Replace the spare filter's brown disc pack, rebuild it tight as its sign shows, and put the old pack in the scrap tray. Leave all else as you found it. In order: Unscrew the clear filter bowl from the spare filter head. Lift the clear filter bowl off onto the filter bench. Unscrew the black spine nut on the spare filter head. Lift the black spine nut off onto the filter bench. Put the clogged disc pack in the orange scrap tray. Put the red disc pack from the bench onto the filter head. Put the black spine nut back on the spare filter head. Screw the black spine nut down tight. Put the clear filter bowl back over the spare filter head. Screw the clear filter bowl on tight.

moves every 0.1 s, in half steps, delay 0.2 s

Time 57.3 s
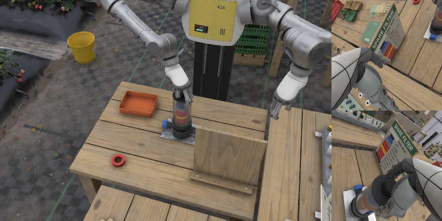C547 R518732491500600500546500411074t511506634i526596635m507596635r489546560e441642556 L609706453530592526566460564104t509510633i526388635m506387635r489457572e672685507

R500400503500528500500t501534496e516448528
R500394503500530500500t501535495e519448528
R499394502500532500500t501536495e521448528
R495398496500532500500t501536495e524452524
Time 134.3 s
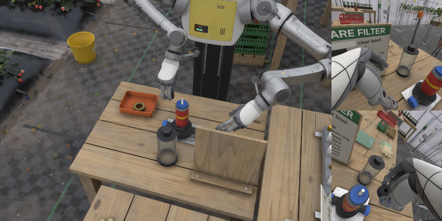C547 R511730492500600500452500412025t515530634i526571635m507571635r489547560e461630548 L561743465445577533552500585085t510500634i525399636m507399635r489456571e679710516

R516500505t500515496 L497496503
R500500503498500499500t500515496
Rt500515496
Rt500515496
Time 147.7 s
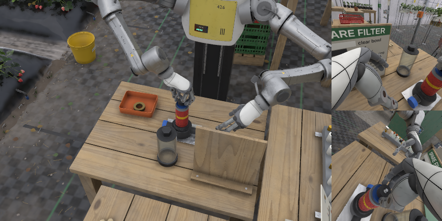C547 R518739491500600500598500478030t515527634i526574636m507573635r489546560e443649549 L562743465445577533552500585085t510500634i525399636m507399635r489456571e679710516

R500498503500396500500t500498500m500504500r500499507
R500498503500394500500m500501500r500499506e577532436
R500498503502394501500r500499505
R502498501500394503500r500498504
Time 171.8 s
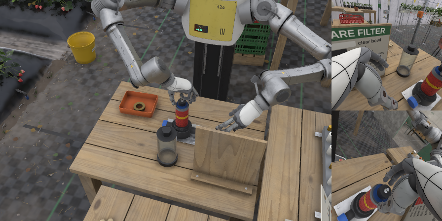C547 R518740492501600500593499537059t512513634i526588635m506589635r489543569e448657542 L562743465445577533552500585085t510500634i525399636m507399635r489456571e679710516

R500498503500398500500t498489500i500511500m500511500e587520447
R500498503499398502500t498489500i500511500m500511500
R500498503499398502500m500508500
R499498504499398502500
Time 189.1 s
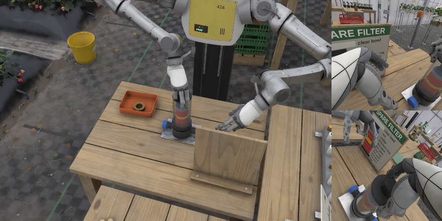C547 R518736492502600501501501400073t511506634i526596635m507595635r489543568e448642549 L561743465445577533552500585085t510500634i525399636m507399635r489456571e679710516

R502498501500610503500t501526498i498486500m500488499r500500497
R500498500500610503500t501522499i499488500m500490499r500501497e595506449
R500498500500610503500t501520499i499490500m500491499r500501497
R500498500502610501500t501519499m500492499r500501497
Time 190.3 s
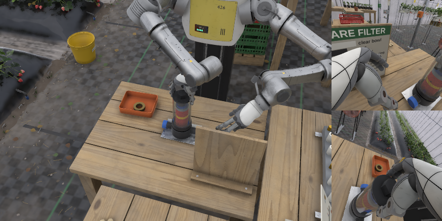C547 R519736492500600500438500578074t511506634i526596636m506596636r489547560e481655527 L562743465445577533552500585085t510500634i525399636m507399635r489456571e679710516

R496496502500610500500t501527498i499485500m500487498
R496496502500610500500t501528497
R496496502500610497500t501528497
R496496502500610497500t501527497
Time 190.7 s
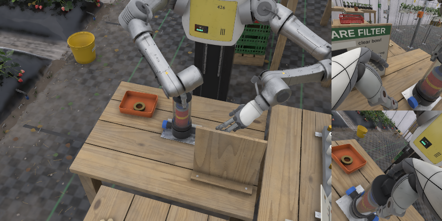C547 R519736491499600500516500599074t511506634i526596636m506595636r489547560e470661529 L562743465445577533552500585085t510500634i525399636m507399635r489456571e679710516

R496496502500610497500t501527497
R496496505500610497500t501526497
R496494505500610497500t501525498i498486499m500488498
R497494503498610499500t501523499i498488500m500490499
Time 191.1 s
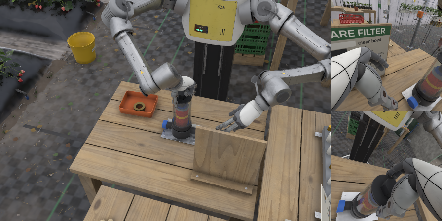C547 R519737491499600500583500555074t511506634i526596636m506595635r489547560e451660539 L562743465445576533552500585085t510500634i525399636m507399635r489456571e679710516

R497494503498608499500t500521499i499489500m500491499
R497494503498598499500t500519499i499490500m500492499
R497494503498582499500t500518499
R499496504498562499500t500519499
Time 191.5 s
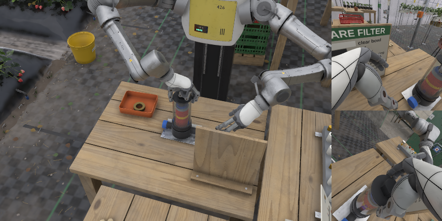C547 R518737491500600501598501479074t511505634i526596635m506595635r489547560e440651551 L561743465445577533552500585085t510500634i525399636m507399635r489456571e679710516

R499498504498542499500t500519499
R499498504498522499500t500520499
Rt500519499
Rt500519499m501492499
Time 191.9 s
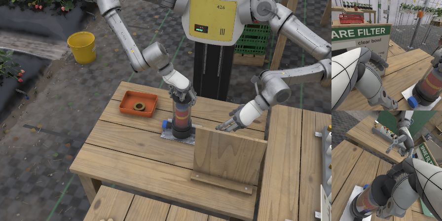C547 R518737491501600501585500448074t511505634i526596635m506595635r489547560e442642554 L562743465445577533552500585085t510500634i525399636m507399635r489456571e679710516

Rt500519499
Rt500514500i499492500m501494500
Rt500505500i500497500m500498500
R499498504500498500500t500499500i500501500m499500500
R499498504500492500500m500501500
R499498504499484502500i500501500m500501500
R499498502500464500500t500499500i500501500
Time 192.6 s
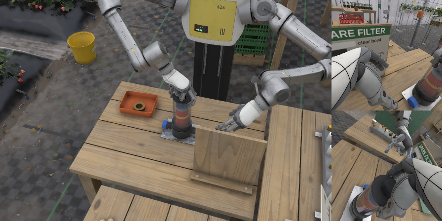C547 R518737491501600501586500449077t511504634i526597635m506597636r489547560e442643554 L562743465445577533552500585085t510500634i525399636m507399635r489456571e679710516

R499498502500440500500t500498500i500503500m500503500
R497500500498416499500t499495500i500505500m500506500r500499503
R499500502498398499500i500503500m501505500r500499506e527564447
R499500502500392500500t500498500m501502500r500499506
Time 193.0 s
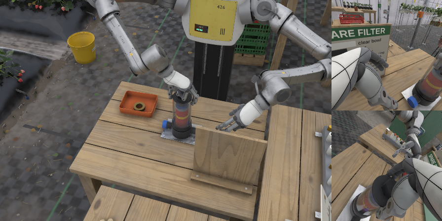C547 R518737492500600500598500482081t511502633i526600635m506599636r489547560e440654550 L562743465445577533552500585085t510500634i525399636m507399635r489456571e679710516

R502496501500392500500t500501500r500499506
R503496503500390500500r500498505
R502498504502390501500r500498504
R500500503500390503500e597510447
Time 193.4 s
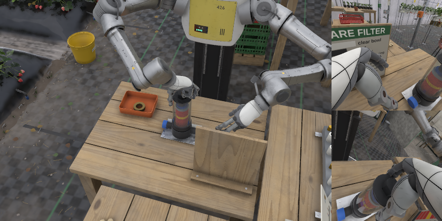C547 R518737491501600499581500559087t510499634i526602635m507603636r489545568e452662537 L562743465445577533552500585085t510500634i525399636m507399635r489456571e679710516

R502498501499390502500
R500498503500390503500
R500498503500390503500
R500498503499390502500e566472489
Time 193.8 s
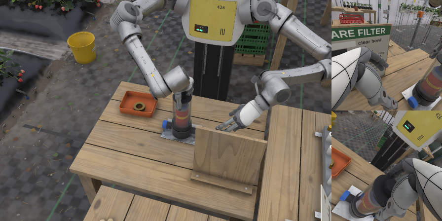C547 R518737491502600500510500599087t510499634i526602635m507602636r489543571e470663528 L562743465445577533552500585085t510500634i525399636m507399635r489456571e679710516

R500496503497390503500
R497496503497390503500
R497498503499392502500
R499498502499392502500
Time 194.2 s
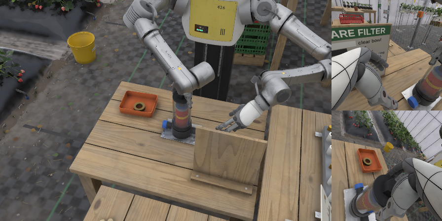C547 R518737492501600500433500574087t510499634i526602635m507602636r489543571e480656527 L562743465445577533552500585085t510500634i525399636m507399635r489456571e679710516

R499496502497390500500e498452519
R500496503498390499500
R499496504499392502500
R497498503497392500500
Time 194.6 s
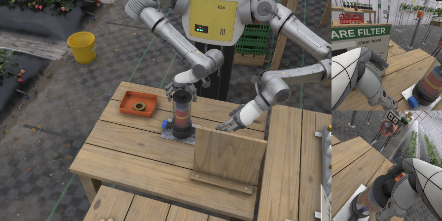C547 R518737491501600500400501501087t510499634i526602635m507602636r489543571e479646532 L562743465445576533552500585085t510500634i525399636m507399635r489456571e679710516

R499498502498392499500e437474537
R497498503500392500500
R499498504498392499500
R499498504500392497500e406506550
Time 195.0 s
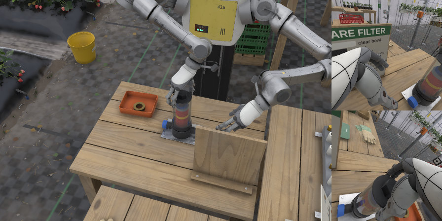C547 R518737491500600501433501426087t510499634i526602635m507602636r489543571e466640539 L562743465445576533552500585085t510500634i525399636m507399635r489456571e679710516

R497498503500392497500
R497496503500404497500
R497498503500420497500e441522535
R499498502498440496500
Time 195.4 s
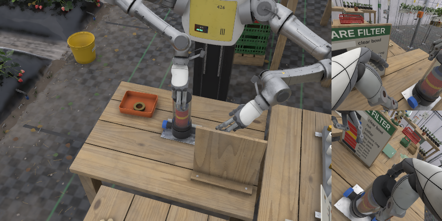C547 R518737492499600501508501400087t510499634i526602635m507602636r489543571e447642550 L562743465445577533552500585085t510500634i525399636m507399635r489456571e679710516

R497498500499460494500
R499498502501480496500
hold
hold
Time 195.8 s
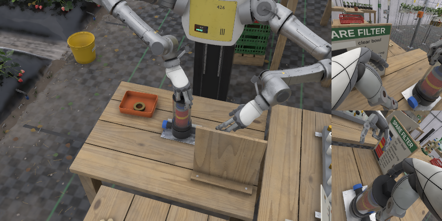C547 R518737492500600500547500412087t510499634i526602635m507602636r489543571e441645554 L562743465445577533552500585085t510500634i525399636m507399635r489456571e679710516

Rt500503500i500498500m500499500
R499500502500502500500t501506500i500495500m500495500
Rt501506500i500495500
R499500504500504500500t500502500i500495500m500495500
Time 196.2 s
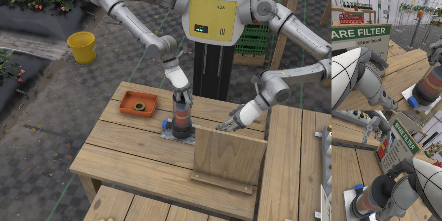C547 R518737491501600500547500412084t510501634i526601635m507602636r489543571e441646554 L562743465445577533552500585085t510500634i525399636m507399635r489456571e679710516

R499500504500510500500i500496500m500495500
R500498503500520500500t501515500i499493500m500494499r500500499e518486491
R499498504500540500500t502530498i499487500m499488498r500500497
R499498504500562500500t503539496i499483500m499485498
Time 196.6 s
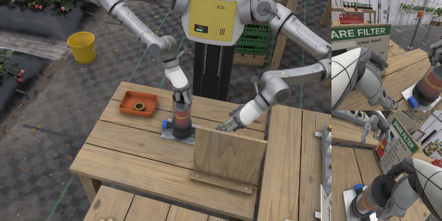C547 R518737491501600500542500409077t511503633i526596635m507597636r489543571e442644553 L562743465445577533552500585085t510500634i525399636m507399635r489456571e679710516

R500498503500584500500t502533497i499484500m500486498r500500497
R502498501500600503500t502530497r500500497e585484448
R503498500500608503500t501527498i498485500m500487499r500500497
R502498501500610503500t501526498i498486500m499488499r500500497
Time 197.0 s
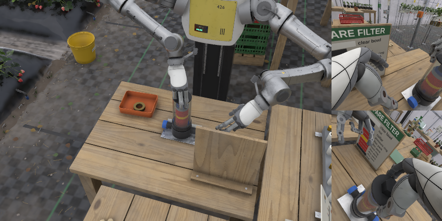C547 R518737492502600501491501400074t511506634i526596635m507596635r489543567e454640546 L562743465445577533552500585085t510500634i525399636m507399635r489456571e679710516

R500498500500610503500t501525498i498487500m500489499r500501497e591510450
R500498500500610503500t501525498r500501497
R500498500500610503500t501525498i499488500m500490499r500501497
R499498502502608501500t501525498r500501498
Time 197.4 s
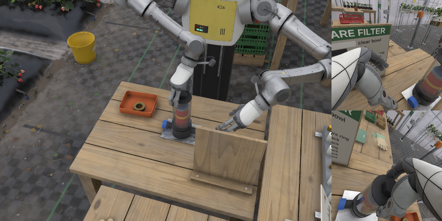C547 R518737492501600500420501439074t511505634i525595636m507595635r489544563e473641536 L562743465445577533552500585085t510500634i525399636m507399635r489456571e679710516

R499498502500610500500t501525498e542540470
R497498500500610500500t501525499r500502499
R497498500500608500500t501525499
R497496500500610500500t501525499
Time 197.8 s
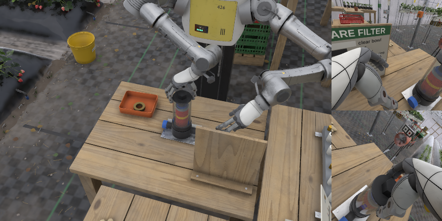C547 R518737492500600500402500518074t511505634i526596636m506596636r489545561e481649529 L562743465445577533552500585085t510500634i525399636m507399635r489456571e679710516

R497496500501610498500t501526498i499487500
R497498500501610498500t501528497i499486499m501488498
R497496500501610498500t501530497i499485499m501486498e463538498
R496496502501610498500t501529497
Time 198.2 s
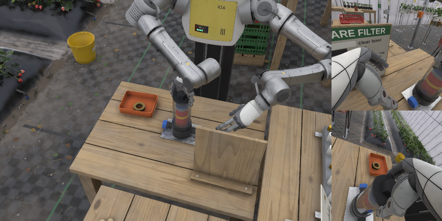C547 R519737492500600500446500584074t511506634i526596636m506596636r489547560e478660527 L562743465445577533552500585085t510500634i525399636m507399635r489456571e679710516

R496496502500610500500t500527497m500487498
R496496502501608498500t500526498i499486500m500488498
R496496502500610497500t500524498e420502536
R496496502500610497500t500523499i498488500m500490499
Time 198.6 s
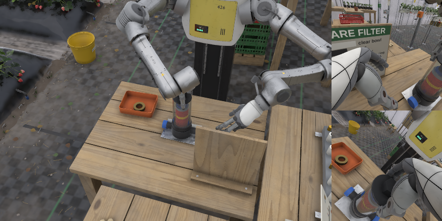C547 R519737491499600500526500597074t511506634i526596635m507596636r489547560e464664530 L562743465445577533552500585085t510500634i525399636m507399635r489456571e679710516

R496496505500610497500t500521499i498488500
R496494505500610497500t500521499
R497494503500610497500t500522499
R497494503500608497500t500523498e451456558
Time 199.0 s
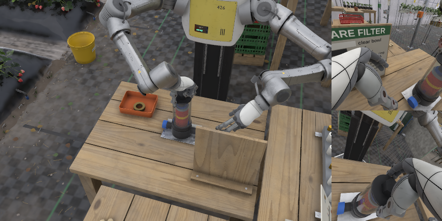C547 R518737491499600500589501546075t511505634i526596635m507596635r489547560e446660542 L562743465445576533552500585085t510500634i525399636m507399635r489456571e679710516

R497494503500596497500t500523498
R499494504498582499500t500523498
R499496504498562499500t500523499
R500498503498544499500t500522499
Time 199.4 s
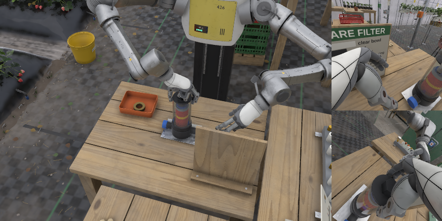C547 R518737491500600501596501473074t511506634i526596635m507596636r489547560e440648552 L562743465445577533552500585085t510500634i525399636m507399635r489456571e679710516

R499498504498524499500t500521499
Rt500521499
Rt499522499
Rt499522499
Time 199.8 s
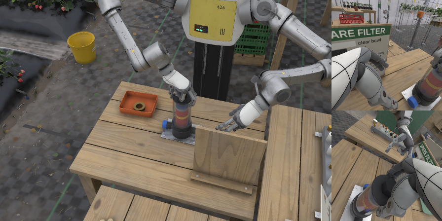C547 R518737491500600500585500448075t511505634i526596635m507596636r489547560e443642554 L562743465445577533552500585085t510500634i525399636m507399635r489456571e679710516

Rt499516499i499491500m500492499
R500498503t500505500i500497500m500497500
R500498503500498500500t500499500i500501500m500501500
R500498503500492500500
R497498503498484499500i500501500m500501500
R497498503498464499500t500500501i500501500m500501500
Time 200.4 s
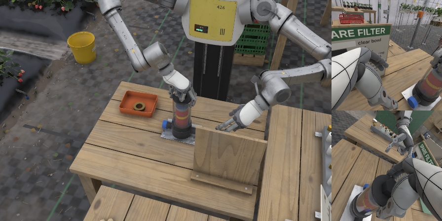C547 R518738492500600501587500450078t511503634i526597635m507597636r489547560e442643554 L562743465445577533552500585085t510500634i525399636m507399635r489456571e679710516

R499500502500442500500t500498500i500503500m500503500
R499500502500424500500t499495500i500505500m500506500r500499503
R499500502500412500500t499497500r500499506
R500498503500408500500i500502500m500502500r500499506
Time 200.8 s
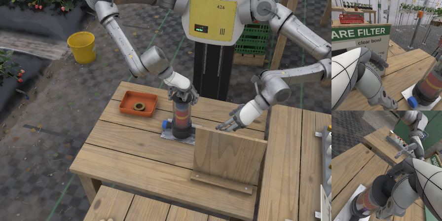C547 R518738492500600500599500489083t511501634i526600635m507600636r489546561e440654550 L562743465445577533552500585085t510500634i525399636m507399635r489456571e679710516

R502498501500408500500r500499506
R502498501500410500500r500498505e568528442
R500498503502410501500r500498504
R500498503500408503500
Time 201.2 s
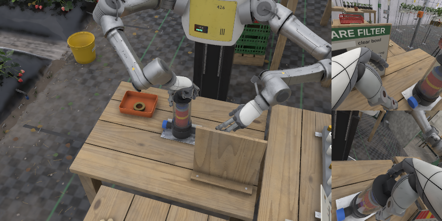C547 R518738491501600500583499555087t510499634i526602635m507603636r489544569e449663539 L562743465445577533552500585085t510500634i525399636m507399635r489456571e679710516

R500498503499408502500
R500498503499408502500
R500498503500408503500e582492468
R500498503499408504500
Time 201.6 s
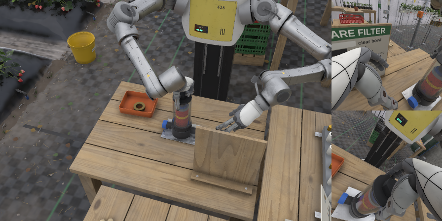C547 R518737491502600500528499596087t510499634i526603635m507603636r489543571e464665530 L562743465445577533552500585085t510500634i525399636m507399635r489456571e679710516

R500498503497410503500
R499498504499414502500
R497498503499422502500
R499498502497440503500
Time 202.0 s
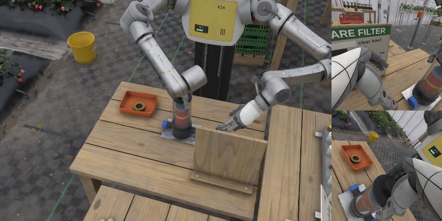C547 R518738492502600501461500592087t510499634i526603635m507603636r489543571e476661527 L562743465445577533552500585085t510500634i525399636m507399635r489456571e679710516

R499498502497458503500
R499498502499478502500
hold
hold
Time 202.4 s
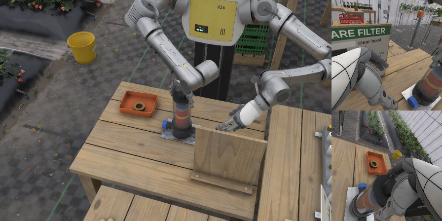C547 R518738491501600500433500574087t510499634i526603635m507603636r489543571e480658527 L562743465445577533552500585085t510500634i525399636m507399635r489456571e679710516

R497498503500500500500
R499498504
Rt500502500i500496500m500497500
Rt501505500i500492500m500494500
R497498503499502502500t501508500i500490500m500491500
Rt502510500i500494500m500495500
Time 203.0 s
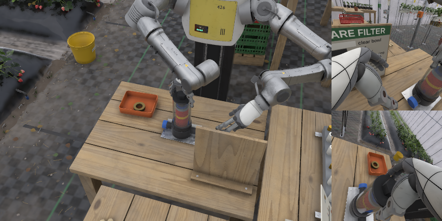C547 R518737491501600501433500574082t511502634i526599635m507600636r489543571e480658527 L562743465445577533552500585085t510500634i525399636m507399635r489456571e679710516

R499498504500506500500t500499500i500499500m500500499
R500498503500514500500t500517500i499491500m500492499r500500499
R499498502498528499500t502535496i498482499m500483497r500500497
R497498503498550499500t504549491i498474498m500476496
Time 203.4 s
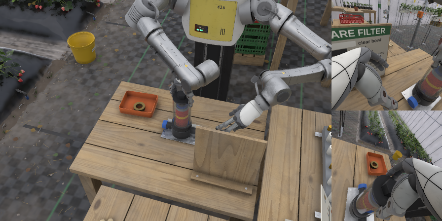C547 R518737492500600500437500578076t511504634i526596635m507597635r489543571e480658527 L562743465445577533552500585085t510500634i525399636m507399635r489456571e679710516

R497498503500572500500t503547491r500500497e480522499
R497498503500590500500t504548489i497472497m499475495r500500497
R497498503498598499500t504549489i497473497r500500497
R496498502500602497500t504548489m499476495r500500497
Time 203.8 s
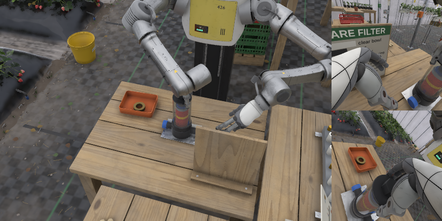C547 R518738492499600500483500599073t511506634i527595635m507595635r489543567e474662527 L562743465445577533552500585085t510500634i525399636m507399635r489456571e679710516

R497498503500602497500t503545491i497474498m500477496r500501497
R497498503500602500500t503541493i497476498m500479496r500501497e426500535
R497498503500602500500t502537494i498478498m500481497
R497498503498602499500t502535495i498480498m500482497r500501498
